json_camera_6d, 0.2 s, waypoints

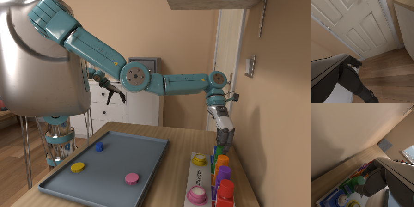R 220 145 602, -2 96 28, 0 28 -96, 13, tips 15 27 124, 15 66 125, 7 44 63. L -284 -6 1326, -2 96 28, -93 9 -37, 96, tips 15 12 123, 21 -106 124, 4 -106 125. Base. Camera 419, 2 -96 -28
{"right": {"position": [0.220, 0.145, 0.602], "rotation": [1.000, 0.017, 0.002, -0.003, 0.282, -0.959], "gripper": 0.013, "thumb": [0.015, 0.027, 0.124], "index": [0.015, 0.066, 0.125], "middle": [0.007, 0.044, 0.063]}, "left": {"position": [-0.284, -0.006, 1.326], "rotation": [0.377, 0.271, -0.886, -0.926, 0.086, -0.367], "gripper": 0.096, "thumb": [0.015, 0.012, 0.123], "index": [0.021, -0.106, 0.124], "middle": [0.004, -0.106, 0.125]}, "base": [0.000, 0.000, 0.000]}

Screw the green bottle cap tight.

{"right": {"position": [0.219, 0.143, 0.602], "rotation": [0.990, 0.063, -0.124, -0.137, 0.277, -0.951], "gripper": 0.000, "thumb": [0.017, 0.045, 0.119], "index": [0.018, 0.049, 0.120], "middle": [0.007, 0.044, 0.063]}, "left": {"position": [-0.284, -0.007, 1.326], "rotation": [0.376, 0.271, -0.886, -0.926, 0.086, -0.367], "gripper": 0.096, "thumb": [0.015, 0.012, 0.123], "index": [0.021, -0.106, 0.124], "middle": [0.004, -0.106, 0.125]}, "base": [0.000, 0.000, 0.000]}
